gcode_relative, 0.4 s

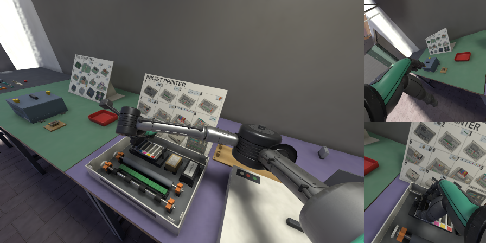R 605 -15 76, 28 26 -92, 70 -72 1, 29, tips 16 14 124, 15 72 125, 6 45 63, -10 43 56, -22 42 51. L 530 395 376, 34 1 -94, -94 -1 -34, 96, tips 15 12 123, 21 -106 124, 4 -106 125, -13 -107 122, -28 -104 102. Base. Camera 167 -30 440, 78 -30 -55, -32 -94 6

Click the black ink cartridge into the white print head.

T1 G91 G1 X0.0 Y-0.5 Z-9.4 A0.6 B1.0 C0.3 S14.6
T1 M100 (thumb) 1.6 0.1 0.1
T1 M100 (index) 0.6 -1.0 -1.0
